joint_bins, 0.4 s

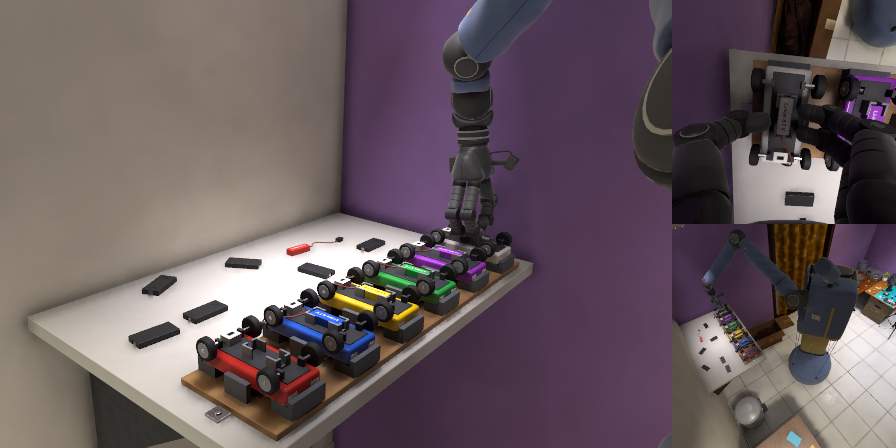R joints 24 131 -86 98 -41 33 18, 35 -972 869, -11 9 -99, 62 79 0, 30, tips 0 -27 159, 15 25 160, -15 26 160. Torso joints 589. Base. Camera 356 109 1231, -4 -95 -31, -100 3 3

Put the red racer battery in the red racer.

127 133 136 128 122 132 137 51 128 128 128 128 128 128 128 128 128 128 128 128 128
